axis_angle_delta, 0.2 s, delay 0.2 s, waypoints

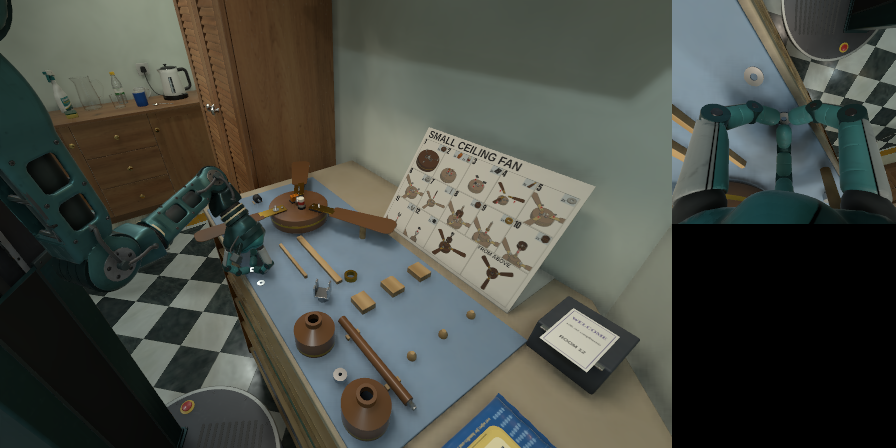R 250 224 6, 0 0 -100, -87 50 0, 12, tips 0 -14 137, 13 7 137, -12 7 136. Base. Camera 441 -378 566, 3 81 -58, 100 -6 -2

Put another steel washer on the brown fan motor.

position: 0.0 0.0 -0.1; rotation: -0.20 0.48 0.86 0.7; gripper: 0.0; thumb: 0.0 0.3 -0.2; index: -0.5 -0.3 -0.3; middle: 0.5 -0.3 -0.3
base: 0.0 0.0 0.0
